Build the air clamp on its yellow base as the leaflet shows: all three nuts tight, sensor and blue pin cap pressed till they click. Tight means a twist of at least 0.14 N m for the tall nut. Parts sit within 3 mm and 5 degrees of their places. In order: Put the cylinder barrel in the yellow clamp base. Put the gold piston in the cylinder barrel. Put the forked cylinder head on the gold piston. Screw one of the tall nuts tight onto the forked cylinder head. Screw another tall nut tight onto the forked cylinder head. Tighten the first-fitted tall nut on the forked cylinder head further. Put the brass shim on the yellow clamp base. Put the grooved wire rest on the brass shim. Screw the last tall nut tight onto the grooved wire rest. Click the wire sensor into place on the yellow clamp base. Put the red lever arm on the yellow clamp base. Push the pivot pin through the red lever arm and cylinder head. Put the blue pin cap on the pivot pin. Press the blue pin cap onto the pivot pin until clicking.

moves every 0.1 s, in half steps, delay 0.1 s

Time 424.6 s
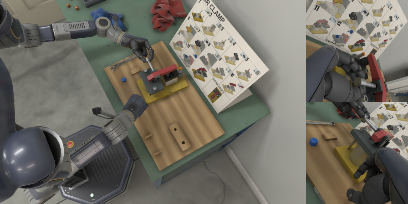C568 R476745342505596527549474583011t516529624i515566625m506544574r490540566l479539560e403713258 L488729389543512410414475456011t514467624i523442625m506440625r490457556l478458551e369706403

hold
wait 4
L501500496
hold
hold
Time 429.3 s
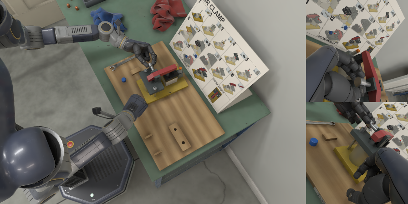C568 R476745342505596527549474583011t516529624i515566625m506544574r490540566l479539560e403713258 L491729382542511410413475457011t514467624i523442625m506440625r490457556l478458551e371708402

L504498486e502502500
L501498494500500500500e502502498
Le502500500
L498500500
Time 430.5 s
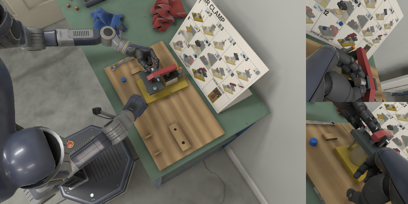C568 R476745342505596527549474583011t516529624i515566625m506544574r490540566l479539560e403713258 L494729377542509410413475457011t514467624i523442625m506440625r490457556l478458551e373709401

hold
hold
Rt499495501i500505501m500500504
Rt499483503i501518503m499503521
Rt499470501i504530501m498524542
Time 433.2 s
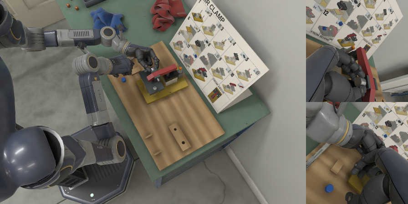C568 R461732375502600502583497555034t515522625i524571626m507572626r490540566l479539560e457714288 L494729377542509410413475457011t515467624i523442625m506440625r490457556l478458551e373709400

R493550509
R498530502i500501500
R498512498
hold
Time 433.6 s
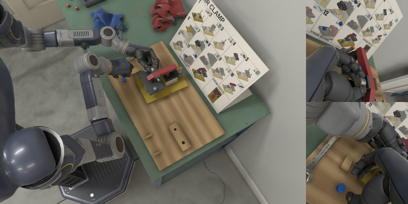C568 R460741378501600500586499551032t515523624i524570625m507570626r490540566l479539560e456714291 L494729377542509410413475457011t515467624i523442625m506440625r490457556l478458551e373709400

Lt502481494i498511496m500511495
hold
R500510498
R500530498500500502500
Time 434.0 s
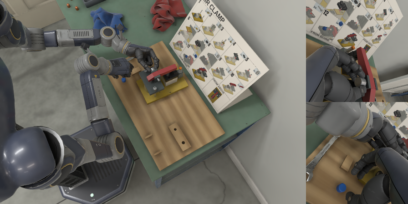C568 R460742378501600500586499551033t515523624i524570625m507570626r490540566l479539560e456714291 L494729378542509410413475457011t515468624i524443625m506440625r490457556l478458551e373709400

R500544498
R500548498
R498542498
R498532498
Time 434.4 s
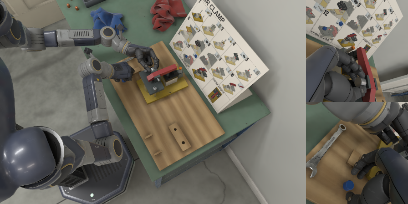C568 R460751378500600500586500551033t515523624i524570625m507570626r490540566l479539560e454715289 L494729378542509410413475457011t515468624i524443625m506440625r490457556l478458551e373709400

R498520498
hold
hold
Lt502480493m499510495
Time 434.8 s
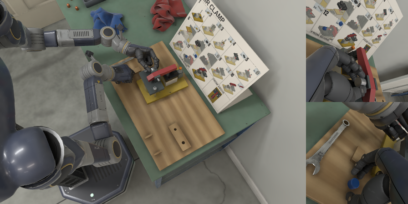C568 R460755378500600500586500551033t515523624i524570625m507570626r490540566l479539560e453716288 L494729378542509410413475457011t515468624i524443625m506440625r490457556l478458551e373709400

hold
Rt500504500i500495500m500494500
hold
Rm500494500
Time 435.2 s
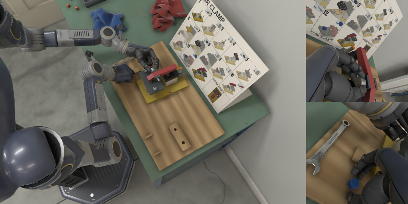C568 R460755378500600500586500551028t515524624i524568625m507567626r490540566l479539560e453716288 L494729377542509410413475457011t515468624i524443625m505441625r490457556l478458551e373709400

Rt500503500i500495500m500494499
Rt500503500i500495500m500494500
Rt500503500i500495500m500495500
Rt500504500i500495500m500495500
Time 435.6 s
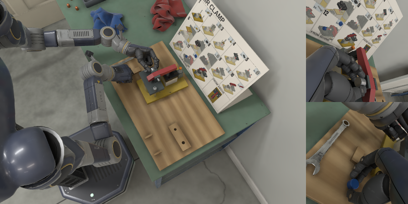C568 R460755378500600500586500551018t515528624i524562625m507560625r490540566l479539560e453716288 L494729377542509410413475457011t515468624i524443625m505441625r490457556l478458551e373709400

Rt500504500i500495500m500494500
Rt500499500i500495500m500499500
Rt500502500i500499500m499498499
Rt501510497i499497498m499496497r500500499l500501499
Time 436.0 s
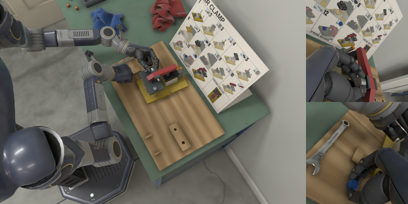C568 R460755378500600500586500551015t515528625i524558626m507557626r490540566l479539560e453716288 L494729377542509410413475457011t515468624i524443625m505441625r490457556l478458551e373709400

Rt501517496i499496498m499493497r500500497l500500497
Rt501514496m500495497l501500497
Ri499494498m500494498r500500497l501500497
Rt500511497r500500497l501501497
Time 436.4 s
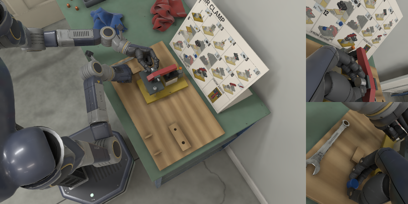C568 R460755378500600500586500551012t516531624i524559625m506557625r491540563l479539557e453716288 L494729377542509410413475457011t515468624i524443625m505441625r490457556l478458551e373709400

Lt501480493
Rm500493497r500500497l500500498
R500494498r499500497l500500498
R501476496502502500500
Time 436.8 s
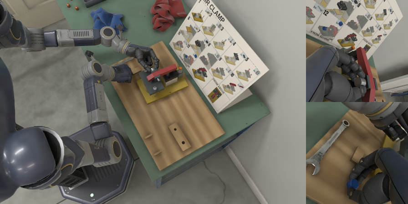C568 R460755378500600500586500551012t515531624i524558625m507557626r491540560l479540554e453716288 L494729377542509410413475457011t514468624i524443625m505441625r490457556l478458551e373709400

R503454496r500501497l500501498
R505428495504500503500e519492513
R507408493505500505500
R514400488513502508500t500512497r499501499l500501499
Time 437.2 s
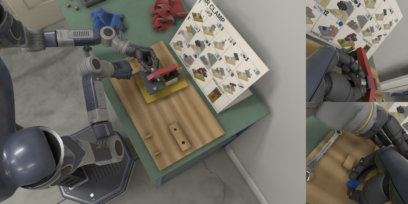C568 R461742378499600503586500551012t515531624i524558625m507557626r491541557l479541552e455715289 L494729378542509410413475457011t514468624i524443625m505441625r490457556l478458551e373709400

R522402483521502513500t501514496i498493498m499492496
R534414474530502518500t501516495i498492497r499501499
R543430467537504523500t501517495m499491496r500502499
R552448460541504526500
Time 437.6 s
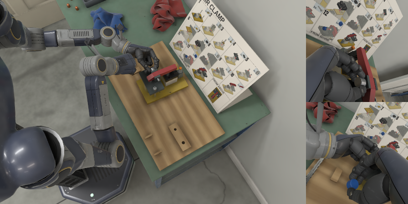C568 R467722374488597522587500549012t515531624i524558625m506557625r490542556l478541551e456715286 L494729378542509410413475457011t514468624i524443625m505441625r490457556l478458551e373709400

R560464457545504526500t500512496i499495498m499494497
R564476454547504526500i499494498
R564486454547504528500
R564496456547506528500t500512497
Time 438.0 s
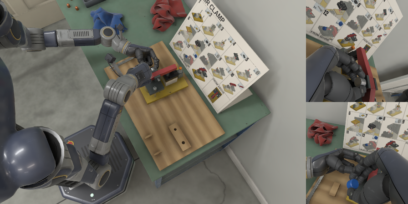C568 R479714366470580553588502547012t515531624i524558625m506557625r490543556l478541551e444720271 L494729377542509410413475457011t514468624i524443625m505440625r490457556l478458551e373709400

R564502456547506528500
R564508458549506529500
R561514462551506529500
R557524465551504529500t501513496
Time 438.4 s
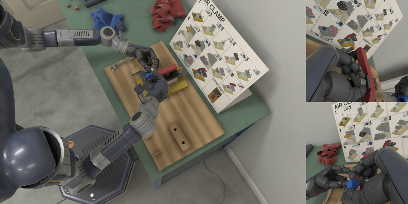C568 R494714358459547578590504544012t515531624i524558625m506557625r490543556l478541551e431720267 L494729377542509410413475457011t514468624i524443625m505441625r490457556l478458551e373709400

R550534474551504529500t501514496
R536550491545504526500
R522562503536504521500m500493497
R509556509521504513500t501515496i499492498
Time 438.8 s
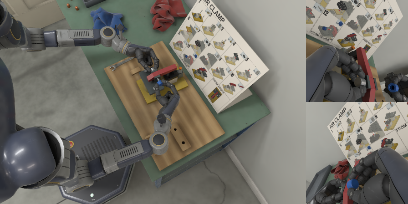C568 R503722354456508590590507543012t515531624i524558625m506557625r490543556l478541551e430720268 L494729377542509410413475457011t514468624i524443625m505441625r490457556l478458551e373709400

R498540512509502505500t501517495i498492497m500492496
R495520507
Ri498491497
hold
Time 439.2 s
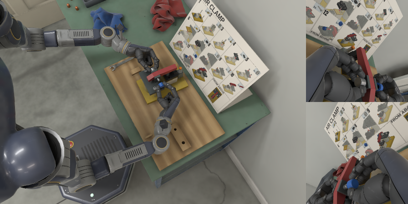C568 R504730356457500590590507543011t515531624i523558625m506557625r490543556l478541551e431720268 L494729377542509410413475457011t514468624i524443625m505441625r490457556l478458551e373709400

hold
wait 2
R498498500
hold
hold
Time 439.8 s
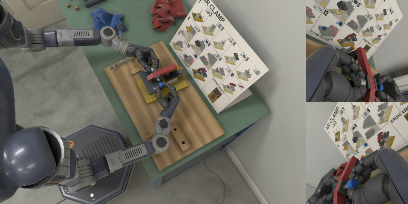C568 R504729357457500590590507543011t515531624i524558626m506557625r490543556l478541551e431720268 L494729377542509410413475457011t514468624i524443625m505441625r490457556l478458551e373709400

R498498500
R493500507500502500500
R490502513502504500500
R493500509 Lt500479493m501509496
hold
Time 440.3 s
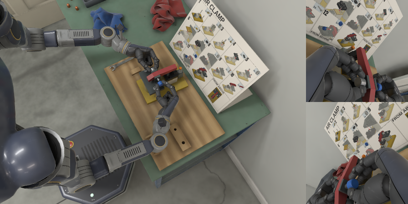C568 R503730358459500591591507541011t515531624i524558626m506557625r490543556l478541551e431720268 L494729377542509410413475457011t514468624i524443625m505440625r490457556l478458551e373709400

R500498498500502500500
hold
hold
R498500500 Lt502479492m499509496
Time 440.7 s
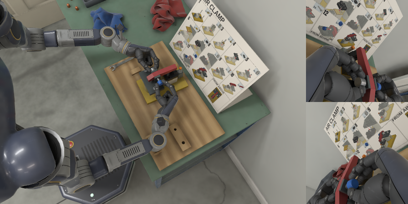C568 R503730359460500591591507540011t515531624i524558626m506557625r490543556l478541551e430720268 L494729377542509410413475457011t513468624i524443625m507440625r490457556l478458551e373709400

R498500502
hold
R500498502
R500500502
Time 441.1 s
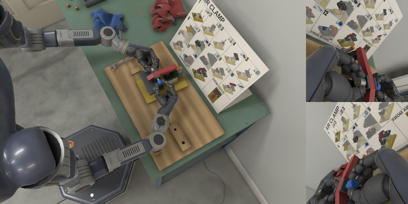C568 R503730359460500591591507540011t515531624i524558626m506557625r490543556l478541551e430720268 L494729377542509410413475457011t513467624i524443625m507439625r490457556l478458551e373709400

R498500502 Lt503480493m499510496
R496498501
R496498503
hold
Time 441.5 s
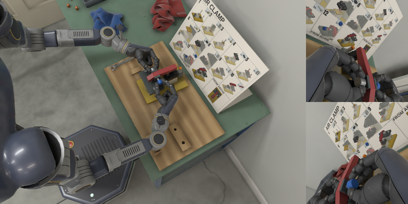C568 R503730360460500591591507540011t515531624i524558626m506557625r490543556l478541551e431720268 L494729377542509410413475457011t514467624i524443625m507440625r490457556l478458551e373709400

hold
hold
R498500502
R496498503t502517494i498490496m500493497
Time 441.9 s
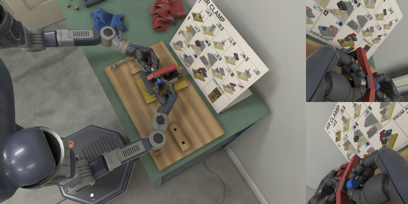C568 R502730360460500591591507540011t515531624i524558626m506557625r490543556l478541551e431720268 L494729377542509410413475457011t514467624i524443625m507440625r490457556l478458551e373709400

R495498505498498500500
R495500505 Lt504480493
hold
hold
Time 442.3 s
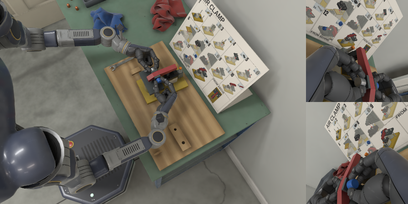C568 R502730362459501591591508541011t515531624i524557625m506557625r490543556l478541551e431720268 L494729377542509410413475457011t514467624i524443625m507440625r490457556l478458551e373709400

Rt502512497i498493497m500495498
hold
Rt501509498i498495498m500496499 Lt502484495i498508497m500507497
Rt500504499i500498499m500499499 Lt501495499i499503499m500503499
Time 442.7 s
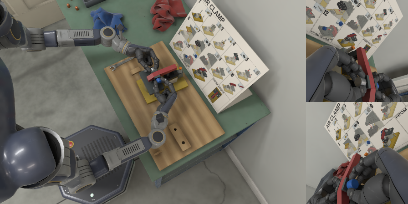C568 R502730362459501591591508541012t515530624i524558625m506557625r490543556l478541551e431720268 L494729377542509410413475457011t515467624i524443625m507440625r490457556l478458551e373709400

Rt500500499i501501500m500501500 Lt500501500i500499500m500499500
Rt500499499i501502500m500502499 Lt500502500i500498500m500498500
Rt500497500i500503500m500503500 Lt500503500i500497500m500496500
Rt500496500i500504500m500504500 Lt500504500i500496500m500496500
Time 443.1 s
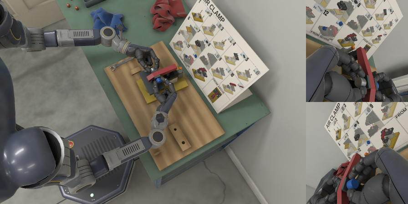C568 R502730362459501591591508541015t515529624i525560625m506559625r490543556l478541551e431720268 L494729377542509410413475457016t515470624i524441626m507438625r490457556l478458551e373709400

Rt500493500i499509500m500511500r500498504l500499502 Lt500507500i500489500m500492500r500502504l500502504
Rt500496500m500509500r500499503l500498505 Lt500505500i500491500m500495500r500501504l500501503
Rt500499500r500498507l500499504 Lt500502500i500494500r500502507l501502506
Rr500500504
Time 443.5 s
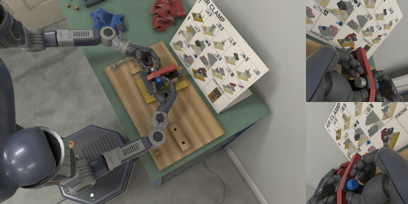C568 R502730362459500591591508541030t515523624i524568625m506569625r490542559l478540554e431720268 L494729377542509410413475457030t514476624i524431626m507431625r490459559l478460554e373709400

Rr500500504l500500502 Lr500500504l500500503
Rr500500502 Lr500500502l500500502
Rr500500502 Lr500500502l500500502
Rr500500502l501500502 Ll501501502
Rr500500502
R499498496r500499501 Lr500500501
R507498481r500499501l500500501
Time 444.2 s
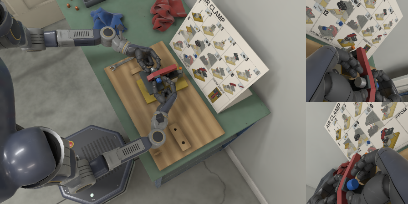C568 R502730362459500591591508541030t515524624i524569625m506569625r490541565l479540558e431720268 L494729377542509410413475457030t515475624i524431626m507431625r490459565l479461559e373709400

R515492466l500499501
R514470468
R511448477
R504448488
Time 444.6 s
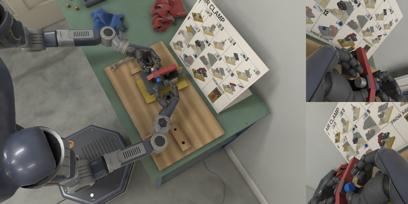C568 R504727356459500591591508541030t515524624i524569625m506569625r490540566l479539559e430720268 L494729377542509410413475457030t515475624i524431626m507431625r490459566l479461559e373709400

R501460494
R498478498
hold
hold
